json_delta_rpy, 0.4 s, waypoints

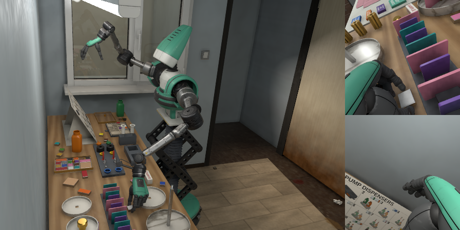R 501 -202 522, 0 0 -100, 100 -1 0, 96, tips 15 -12 123, 21 106 124, 4 106 125, -13 107 122, -28 104 102. L 420 668 16, 27 3 -96, 9 -100 0, 18, tips 15 -24 125, 15 -70 126, 6 -43 74, -10 -40 66, -21 -39 60. Base. Camera 701 1792 933, -34 -87 -36, -94 33 9

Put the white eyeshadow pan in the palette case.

{"right": {"position": {"x": -0.3, "y": -0.1, "z": 0.1}, "thumb": {"thumb_x": 0.0, "thumb_y": 0.1, "thumb_z": 0.0}}, "left": {"position": {"x": -0.2, "y": -0.6, "z": -0.1}, "rotation": {"roll": -0.2, "pitch": 0.0, "yaw": 0.0}, "grip": 0.00, "thumb": {"thumb_x": 0.0, "thumb_y": -6.9, "thumb_z": -1.3}, "index": {"index_x": 0.4, "index_y": 8.0, "index_z": -1.2}, "middle": {"middle_x": 0.0, "middle_y": 0.0, "middle_z": 0.1}, "ring": {"ring_x": -0.1, "ring_y": 0.0, "ring_z": 0.0}, "little": {"little_x": 0.6, "little_y": -0.1, "little_z": -0.4}}}
